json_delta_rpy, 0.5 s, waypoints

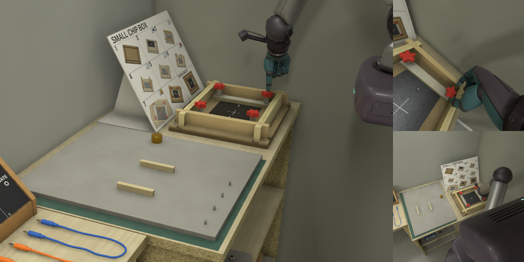R 424 -332 97, 1 0 -100, 14 -99 0, 20, tips 15 22 124, 15 72 126, 7 43 74, -10 40 66, -22 39 60. Base. Camera 134 1230 630, 29 -87 -41, -94 -34 4

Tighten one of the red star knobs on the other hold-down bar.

{"arm": {"position": {"x": 0.7, "y": -1.3, "z": -0.8}, "rotation": {"roll": 0.2, "pitch": 0.3, "yaw": 46.3}, "thumb": {"thumb_x": -0.4, "thumb_y": -0.2, "thumb_z": 0.3}, "index": {"index_x": 0.1, "index_y": 0.2, "index_z": -0.8}, "middle": {"middle_x": -0.1, "middle_y": 0.1, "middle_z": 0.8}, "ring": {"ring_x": -0.1, "ring_y": 0.3, "ring_z": 0.0}, "little": {"little_x": 0.2, "little_y": 0.0, "little_z": 0.1}}, "base": {"forward": -0.1, "left": 0.0, "turn_left": 0.0}}
